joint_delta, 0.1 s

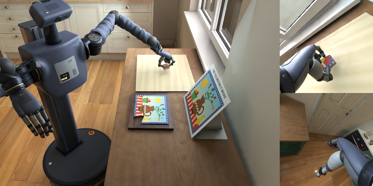R joints 108 78 -67 125 -91 95 -134, 420 -320 313, 0 0 -100, 100 0 0, 96, tips 15 -12 123, 21 106 124, 4 106 125, -13 107 122, -28 104 102. L joints 68 117 -90 111 56 -46 64, 309 654 53, 0 0 -100, -63 -77 0, 26, tips 16 -18 107, 16 -74 108, 7 -45 62, -10 -42 57, -22 -41 51. Torso joints 594. Base. Camera 1071 -532 891, -51 60 -61, 77 64 -1

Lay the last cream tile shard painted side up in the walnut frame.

R501499500499500501500500 L517492524577481431540485t500493498i501507498m500500500r500500500l501501501
